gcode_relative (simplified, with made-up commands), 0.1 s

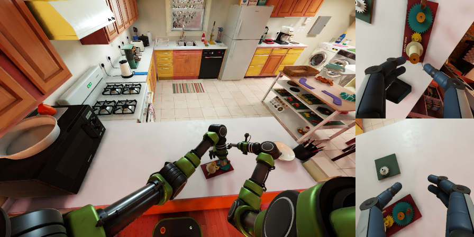R 547 -450 1070, 56 -11 -82, -21 -98 -2, 54, tips 0 -36 146, 12 35 147, -12 35 147. L 445 -261 1076, 0 0 -100, -95 -31 0, 36, tips 0 27 145, 12 -26 147, -12 -26 147. Base. Camera 131 5 1808, 69 -5 -72, -6 -100 1

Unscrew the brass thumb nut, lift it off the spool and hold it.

T1 G91 G1 X0.0 Y0.0 Z0.0 A0.0 B0.0 C0.0 S54.7
T2 G91 G1 X0.0 Y0.0 Z0.0 A0.0 B0.0 C0.0 S36.0
